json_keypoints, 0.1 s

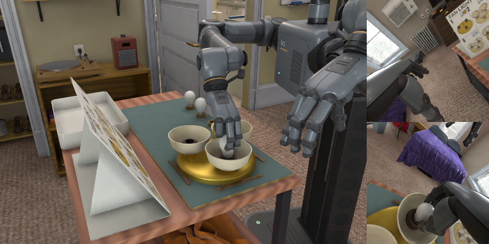R 424 286 122, 0 0 -100, -8 100 0, 39, tips 17 19 123, 26 76 124, 6 75 124, -13 40 61. L 351 571 277, 0 0 -100, -94 -35 1, 96, tips 17 13 122, 29 -106 123, 6 -107 125, -18 -107 121. Camera 630 1012 518, -11 -90 -41, -99 13 -3
{"right": {"points": [424.2, 286.2, 242.2, 426.7, 256.6, 122.2, 422.2, 315.8, 122.2], "thumb": [16.9, 19.2, 123.3], "index": [26.2, 75.5, 124.3], "middle": [5.6, 74.7, 124.2], "ring": [-13.2, 40.2, 61.0]}, "left": {"points": [351.5, 572.0, 397.0, 296.8, 551.0, 277.3, 405.3, 591.9, 276.7], "thumb": [16.9, 12.7, 122.0], "index": [29.1, -106.0, 123.5], "middle": [5.6, -106.9, 124.6], "ring": [-18.0, -107.0, 121.0]}}

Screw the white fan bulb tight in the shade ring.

{"right": {"points": [425.2, 285.7, 242.0, 419.5, 264.9, 121.8, 431.7, 308.2, 122.2], "thumb": [18.0, 36.5, 119.5], "index": [25.2, 65.0, 122.5], "middle": [5.6, 65.2, 121.5], "ring": [-13.2, 40.2, 59.0]}, "left": {"points": [352.1, 571.9, 397.1, 297.3, 551.0, 277.4, 405.9, 592.0, 276.8]}}
